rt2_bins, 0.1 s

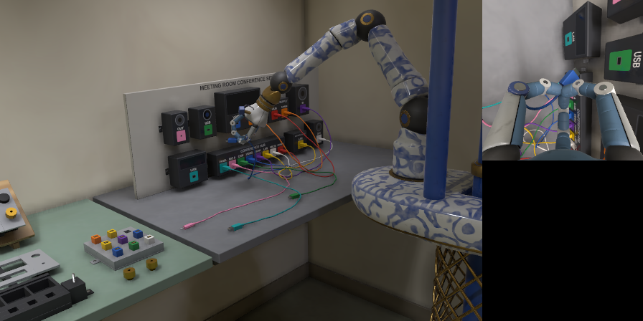R 626 186 168, 53 34 -78, 80 -51 32, 0, tips 0 -9 133, 5 3 130, -7 6 133. Base. Camera -556 1262 526, 71 -65 -26, -69 -73 -5

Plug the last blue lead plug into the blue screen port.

0 129 117 132 128 127 113 254 128 128 128 128 128 128 128 128 128 128 128 128
